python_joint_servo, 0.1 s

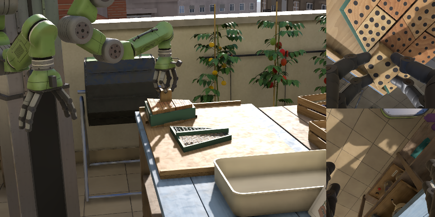R joints 6 -46 96 68 107 163 11, 396 -230 229, 0 0 -100, 0 100 0, 126, tips 18 -74 147, 18 74 147, -18 74 147, -18 -74 147. L joints 89 -39 84 59 49 -132 54, 88 537 131, 1 -1 -100, 8 -100 1, 26, tips 19 21 145, 18 -21 145, -18 -17 145, -18 23 146. Torso joints 782. Base. Camera 1564 -885 613, -70 66 -27, 69 72 -3
right.servo_j([0.104, -0.807, 1.678, 1.182, 1.867, 2.838, 0.193])
right.gripper.move(0.126)
right.move_thumb(0.018, -0.074, 0.147)
right.move_index(0.018, 0.074, 0.147)
right.move_middle(-0.018, 0.074, 0.147)
right.move_ring(-0.018, -0.074, 0.147)
left.servo_j([1.557, -0.687, 1.467, 1.036, 0.856, -2.308, 0.945])
left.gripper.move(0.026)
left.move_thumb(0.019, 0.021, 0.145)
left.move_index(0.018, -0.021, 0.145)
left.move_middle(-0.018, -0.017, 0.145)
left.move_ring(-0.018, 0.023, 0.146)
torso.move(0.782)
base.move(0.000, 0.000, 0.000)

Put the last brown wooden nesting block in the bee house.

left.servo_j([1.556, -0.676, 1.428, 1.041, 0.830, -2.269, 0.920])
left.gripper.move(0.011)
left.move_thumb(0.018, 0.008, 0.141)
left.move_index(0.019, 0.000, 0.137)
left.move_middle(-0.017, 0.004, 0.136)
left.move_ring(-0.017, -0.001, 0.137)
